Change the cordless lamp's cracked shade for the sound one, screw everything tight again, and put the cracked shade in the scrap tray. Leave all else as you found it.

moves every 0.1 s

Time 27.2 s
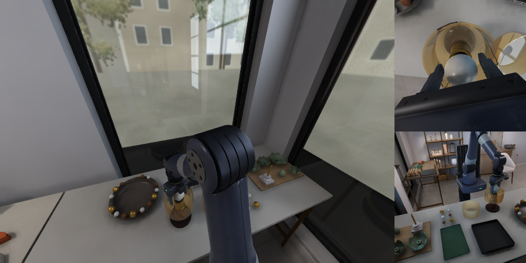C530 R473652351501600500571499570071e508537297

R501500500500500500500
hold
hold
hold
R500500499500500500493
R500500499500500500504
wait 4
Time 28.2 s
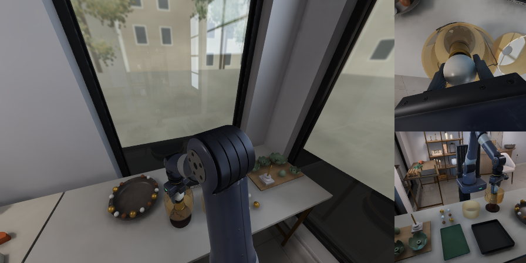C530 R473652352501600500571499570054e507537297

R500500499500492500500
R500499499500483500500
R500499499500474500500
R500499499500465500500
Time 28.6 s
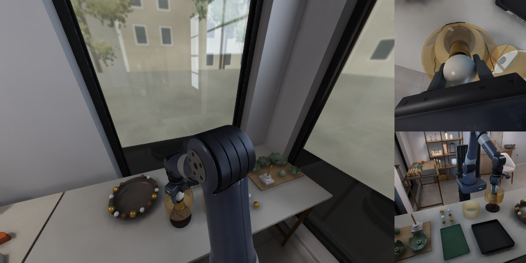C530 R473652352500600500553500585054e508537297

R500499500500456499500
R500499500500449499500
R499499500500445500500
R499499499500444500500
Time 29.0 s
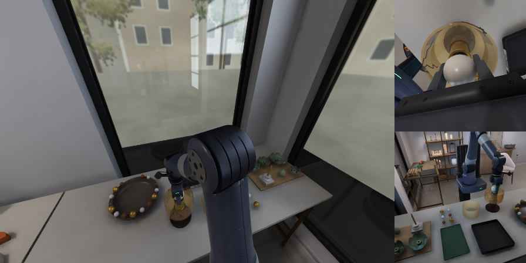C530 R473652352500600501472499596054e508537297

R499499499500444500500
R499499499500445500500
R499499499500444499500
R499499499500444499500
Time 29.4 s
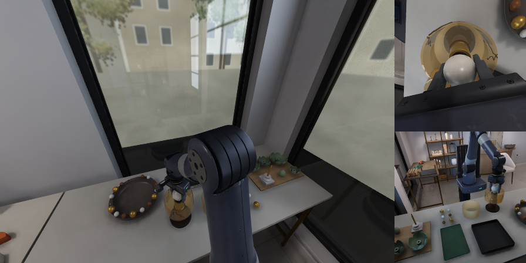C530 R473652352499600501410499544054e508537296

R499499499500445499500
R500499499500445499500
R500499499500445499500
R500499499500444499500
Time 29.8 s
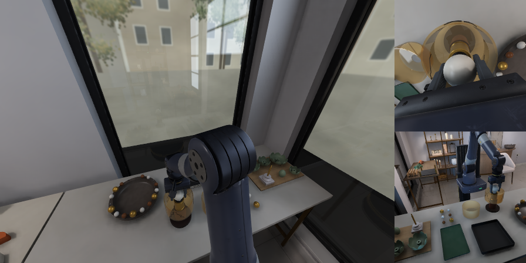C530 R473652352498600500407499463054e508537297

R500499498500443499500
R500499498500444499500
R500499498500445499500
R500499498501444499500
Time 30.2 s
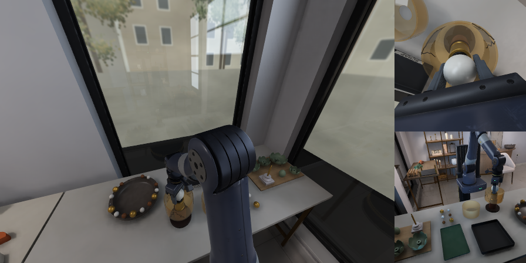C530 R473652351499600499465498406054e508537297

R500499499501445499500
R501500499501444499500
R501500499501445499500
R501499499501445499500
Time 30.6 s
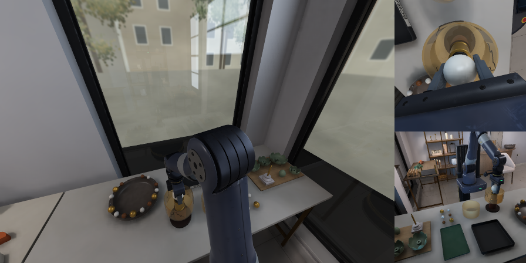C530 R473651351500600499546499411054e508538297

R500499499501444500500
R500499499500445500500
R500499499500444500500
R500499499500444500500
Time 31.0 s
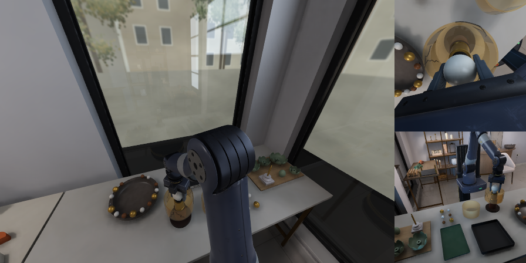C530 R473651351501600499597499474054e507537297

R501499499500445500500
R501499499500448500500
R500499499500468500500
R500499499500488500500
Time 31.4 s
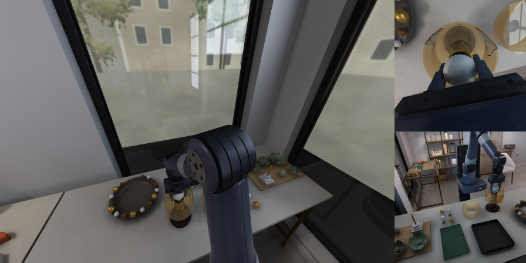C530 R473651352501600500594499533054e508537296

hold
hold
R500500499500500500510
R500500499500500500509
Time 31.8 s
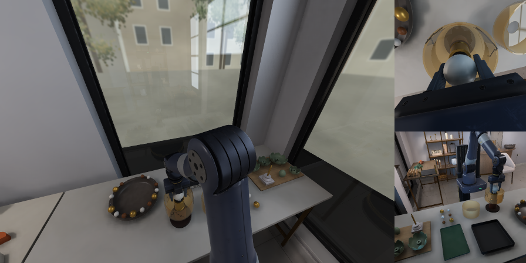C530 R473651351501600500594499534060e508537296

hold
R501499500
R501499500500504500500
R501499500500525500500
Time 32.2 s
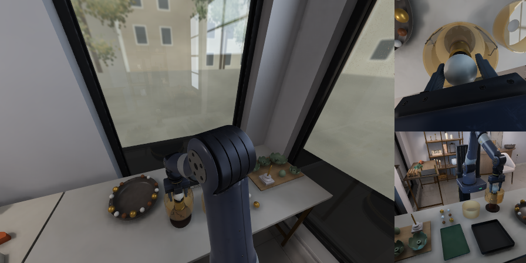C530 R473651351501600500595499532063e508537296

R501500499500547500500
R501500499500557500500
R501499500500559500500
R500499500501559501500
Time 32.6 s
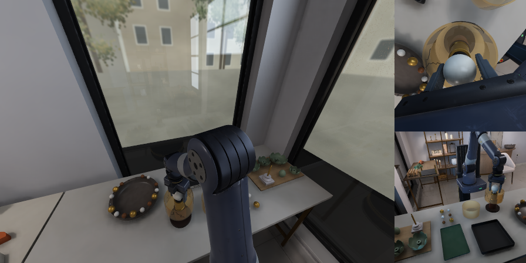C530 R473651352501600499583499444063e508537297

R500500499501559501500
R501500499500558500500
R501499500500559500500
R501499500500558501500
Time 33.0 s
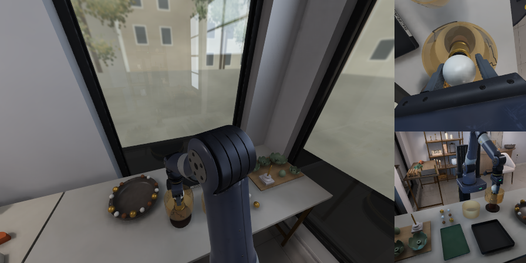C530 R473651351500600499509499400063e508537296

R501500500500559501500
R500500500500559500500
R500500500500559500500
R501499500500559501500
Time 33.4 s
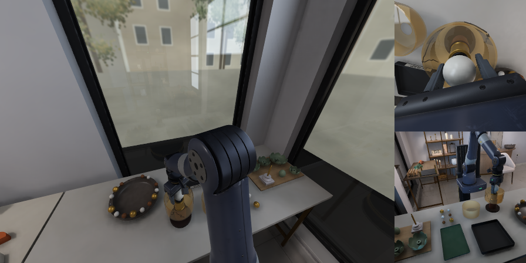C530 R473651351499600499427499431063e508537296

R501499500500559501500
R501499500500559500500
R501500500500559500500
R500500500501559500500
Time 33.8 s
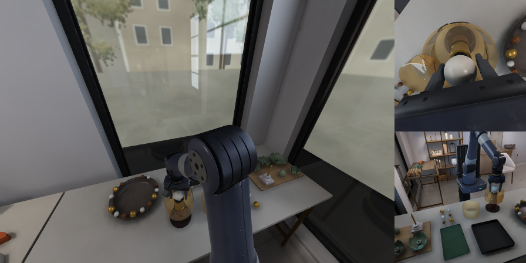C530 R473651352499600500401499515063e508537296

R501500500501559500500
R501499499500558501500
R501499499500559501500
R501500500500558500500
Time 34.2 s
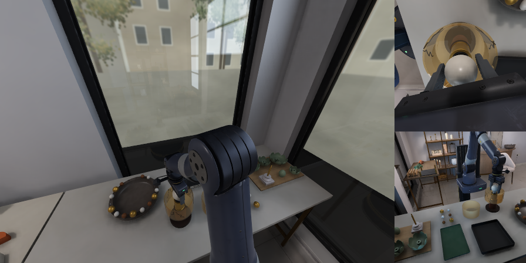C530 R473651351500600501449500586063e508537296

R501500500500559500500
R501500500501559501500
R501499500501559501500
R501499499500559500500
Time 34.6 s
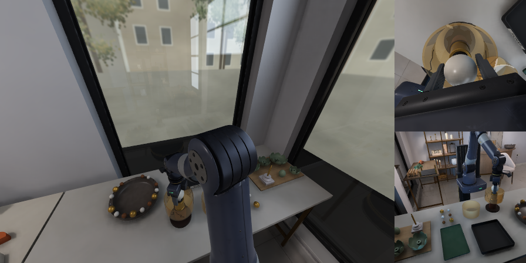C530 R473651352500600501536499593063e508537296

R500499499500556500486
R500500500500535500500
R501500500500511500500
hold
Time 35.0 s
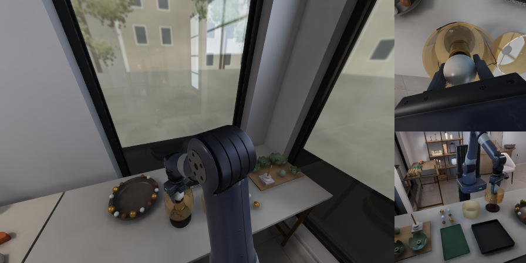C530 R473651352501600500571499570054e508537296

R500500499500496500500
R500500499500475500493
R500500499500452500504
R500500499500442500500
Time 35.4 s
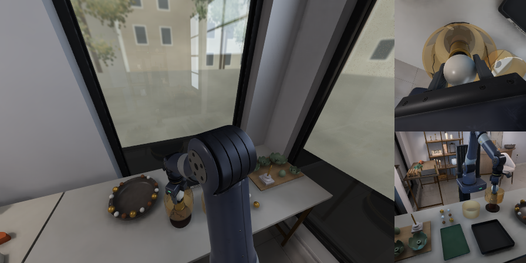C530 R473651352500600500531499595054e508537296

R500500499500440500500
R500500499500440499500
R500500499500440499500
R500500499500441500500
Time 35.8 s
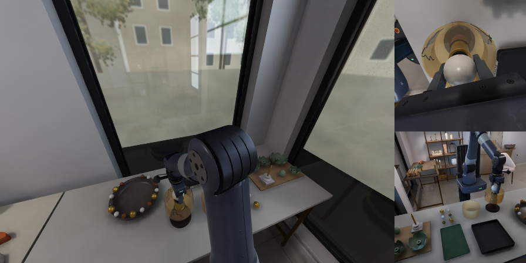C530 R473651352500600501454499589054e508537296

R500500498500440500500
R500500498500439500500
R500500498500440499500
R501500498500441499500
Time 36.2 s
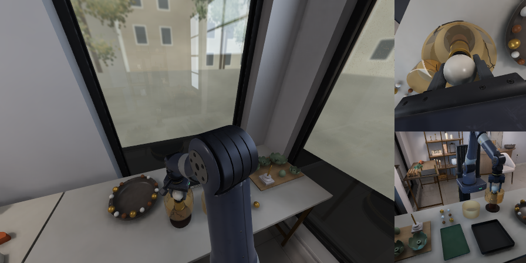C530 R473651352499600501400499509054e508537296

R501500498499440499500
R501500498499439499500
R501500498500440499500
R501500498500441499500
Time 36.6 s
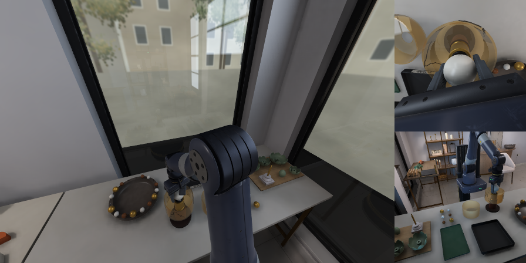C530 R473651352498600499431498428054e508537296

R502500498500441498500
R502500498501439498500
R502500499501439499500
R502500499501440499500
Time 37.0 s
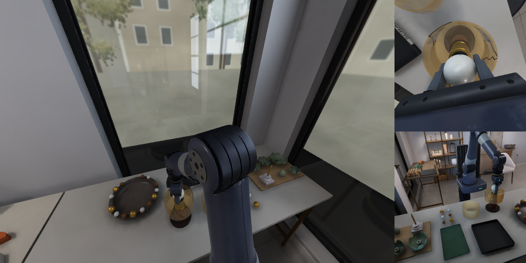C530 R473651352499600498514498401054e508537297

R502500499501440499500
R501500499501440500500
R501500499501440500500
R501500499500441500500
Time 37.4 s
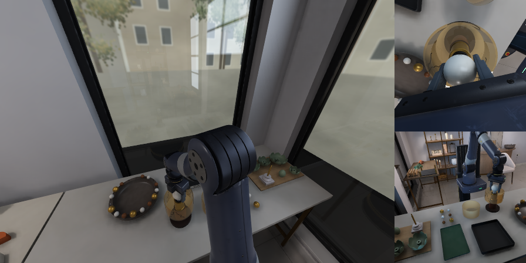C530 R473650352501600499586499450054e508537296

R501500499500441500500
R501500499500441500500
R501500499500446500500
R501500499500465500500
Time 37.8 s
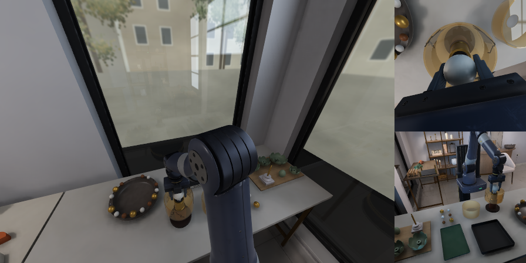C530 R473650352501600500597499524054e508537296

R501500499500488500500
hold
hold
R501500499500501500510
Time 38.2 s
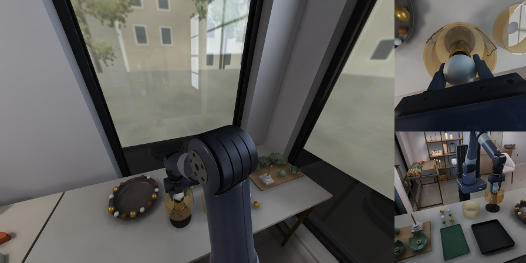C530 R473650352501600500594499534054e508537296

R501500499500501500509
hold
R500499500500500500500
R500499500500504500500
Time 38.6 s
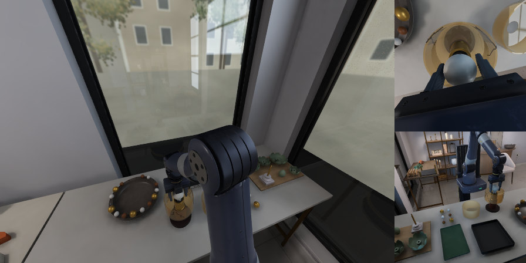C530 R473650351501600500594499533063e508537296

R501500500500524500500
R501500500500545500500
R501499500500554500500
R501499499500557501500
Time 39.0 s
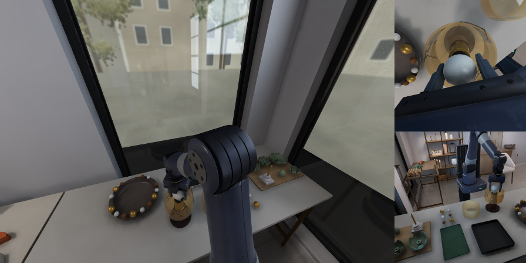C530 R473650351501600499595499468063e508537296

R501500499501557501500
R500500500500553500486
R500499500500532500500
R501500500500512500500
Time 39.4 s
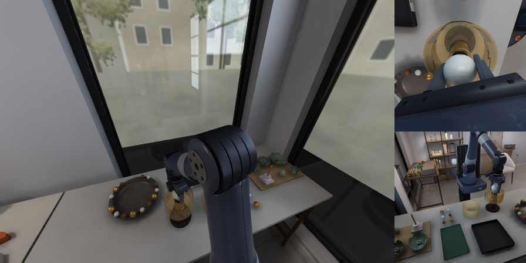C530 R473650351500600499559499419054e508537296

hold
R501500499500496500500
R501499499500476500493
R501499499500454500504
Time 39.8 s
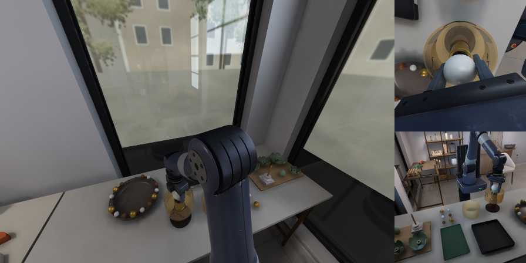C530 R473650351500600499577499436054e508537296

R501499499500444500500
R501499499500444500500
R501498500500444499500
R501497500500448499500
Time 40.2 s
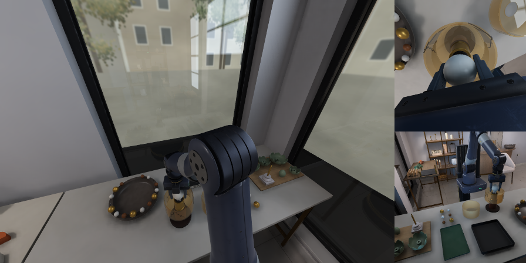C530 R473650351500600500600500505054e508537296

R501496500500468499500
R501498499500489500500
hold
hold
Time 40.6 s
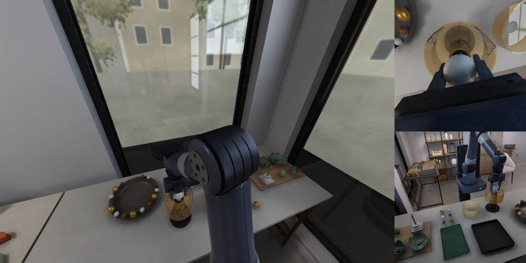C530 R473649351501600500594499534054e508537295

R500490500500500500500
R501479500500501500500
R502471500500505500500
R505467502500513500500
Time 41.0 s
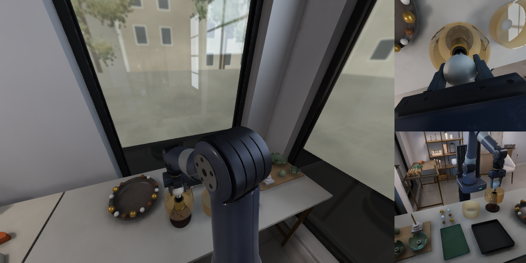C530 R474640352501600500596499528054e511535291

R517470511500526500500
R531478521500538500500
R540493528500544500500
R542508529500545500500
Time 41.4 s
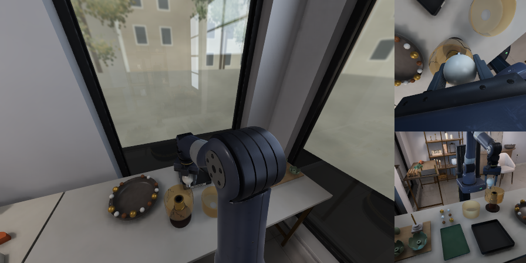C530 R485633360500600499598499479054e515535291

R542516529500544500500
R542519530500545500500
R541520530501544499500
R542520529501545499500
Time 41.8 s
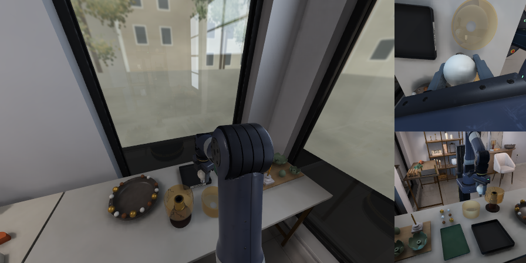C530 R505642375500600499556499417054e518538302

R541519529501544500500
R542520529501545500500
R541520529500544500500
R541520529500545500500
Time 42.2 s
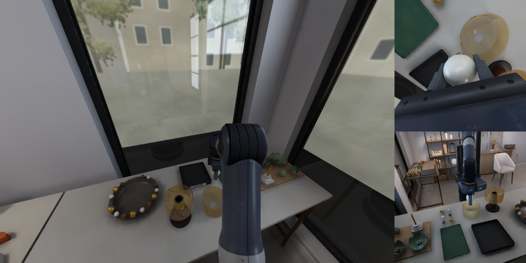C530 R523651389499600499490498401054e524544316

R541519529501545499500
R541519528501544499500
R542519529501545500500
R541519529501544500500
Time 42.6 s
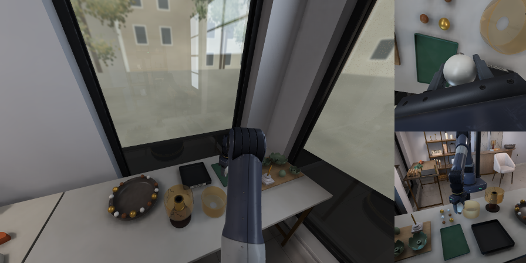C530 R539659400499600499435499424054e532554329

R541519528501544500500
R541521528500545500500
R539523528500545500500
R535524525501543499500
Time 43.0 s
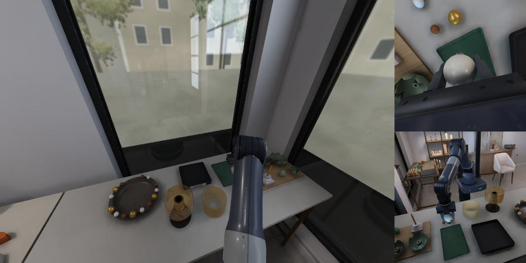C530 R558670414499600499401498489054e541568340

R526523517501538499500
R515520510501530500500
R505511504501516500500
hold
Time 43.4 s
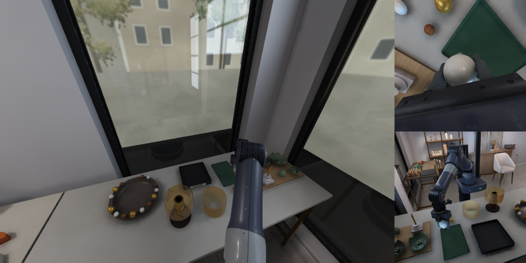C530 R564677419499600500403499526054e545578346

hold
R499499499500500500500
R499499499
R500504499
R500513499
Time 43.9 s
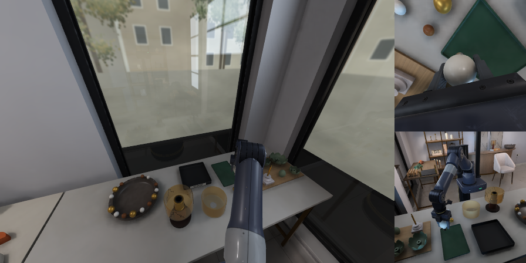C530 R564679419499600500403499526054e546578346

R500517499
R500514499
R500508499
hold
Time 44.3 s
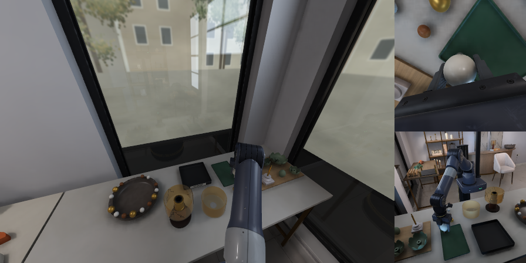C530 R564685419499600500403499526054e546582348

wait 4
R499499498
hold
R499499499
hold
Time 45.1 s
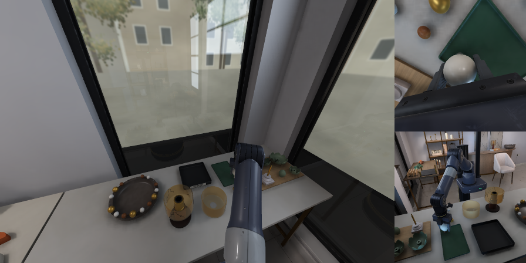C530 R564684418499600500403499526054e546581347

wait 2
R500501499
R500503499
R500504499
R500499499
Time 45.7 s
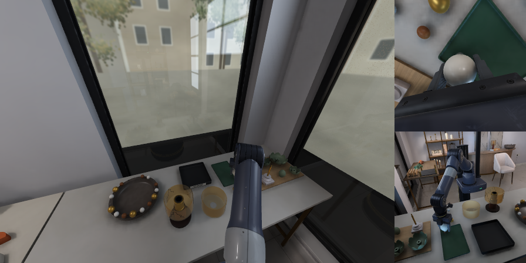C530 R564685419499600500403499526054e546582348

hold
hold
hold
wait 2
R500499499500500500516
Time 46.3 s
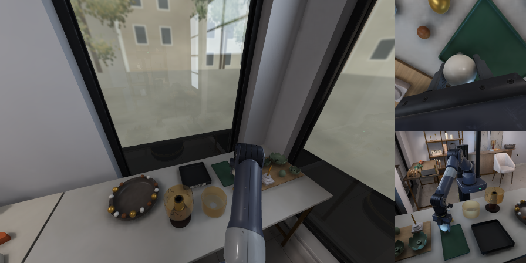C530 R564685418499600500403499526054e546582348

hold
hold
hold
R500492499
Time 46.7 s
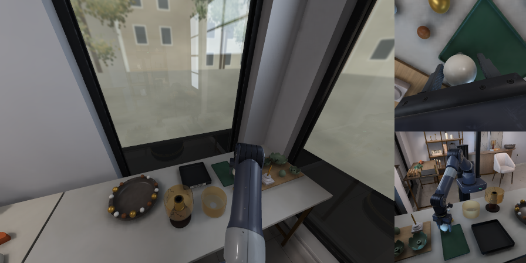C530 R564685418499600500403499526070e546582348

R499480499
R499467498500502500496
R499456498500505500500
R493451494500510500500
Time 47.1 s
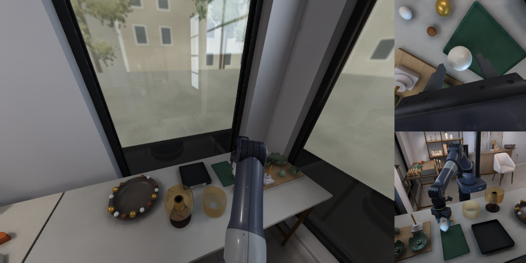C530 R563669418499600500405499531066e545575344

R483452487501518500500
R473460480500523500500
R466469475500524500500
R462476472500524500500
